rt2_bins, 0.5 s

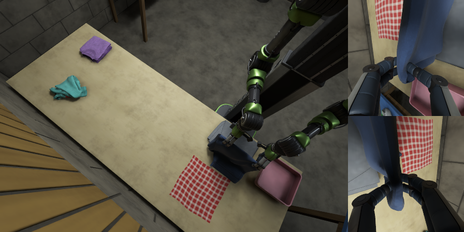R 473 -117 201, 59 -1 -81, 81 -2 59, 3, tips 0 -26 144, 12 -6 144, -12 -6 143. L 463 82 190, 59 -1 -80, -80 1 -59, 3, tips 0 7 143, 12 -12 146, -12 -13 146. Base. Camera 837 -302 1113, -33 -14 -93, -59 80 8

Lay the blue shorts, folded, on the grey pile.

0 103 128 105 128 128 128 255 128 128 128 128 128 128 128 128 128 104 128 105 128 128 128 255 128 128 128 128 128 128 128 128 128 128 128 128
